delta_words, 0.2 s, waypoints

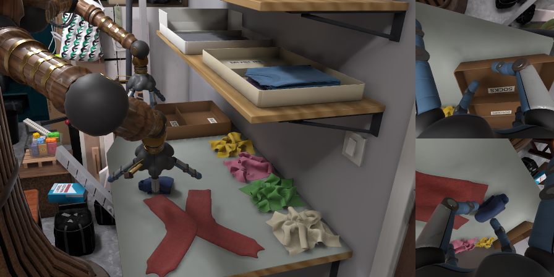R -156 665 1134, -5 90 44, -11 -44 89, 45, tips 0 -33 179, 146 0 158, 0 32 179, -143 0 160. L -288 629 1712, 0 100 0, -82 0 57, 50, tips 0 35 179, 146 0 158, 0 -35 179, -146 0 157. Camera 1552, 1 41 91, 100 -3 0

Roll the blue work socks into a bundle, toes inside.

R right 3 up 6 near 22 tipnear 7 ccw 3 tipright 1t500500500i500500500m500501500r498500498 L right 0 tipaway 0 open 1t500500500i500500501m500500500r500500500
